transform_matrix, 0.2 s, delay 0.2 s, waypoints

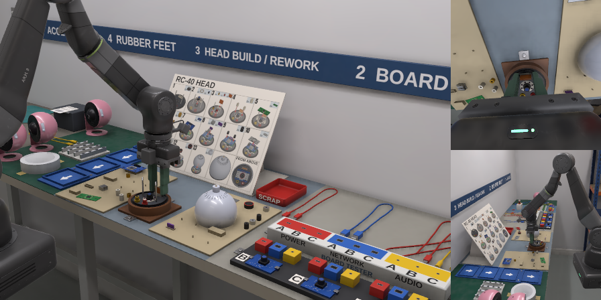R 430 -233 52, -2 0 -100, -20 -98 0, 28. Base. Camera -630 -959 596, 84 43 -33, 45 -89 1
matrix: 0.979 -0.203 -0.021 0.430 -0.203 -0.979 0.005 -0.233 -0.021 0.000 -1.000 0.052; gripper: 0.028
base: 0.000 0.000 0.000

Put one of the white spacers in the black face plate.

matrix: 0.979 -0.203 -0.019 0.430 -0.203 -0.979 0.004 -0.233 -0.019 0.000 -1.000 0.072
